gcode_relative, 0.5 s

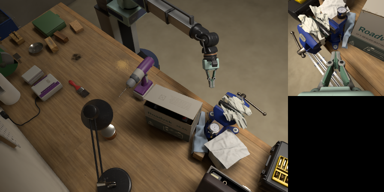R 965 -286 165, 53 -47 -71, -66 -75 0, 0. Camera 1264 -961 1225, -42 32 -85, 72 69 -9

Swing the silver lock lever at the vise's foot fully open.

G91 G1 X38.0 Y-42.7 Z-73.4 A-0.1 B0.0 C0.5 S0.0
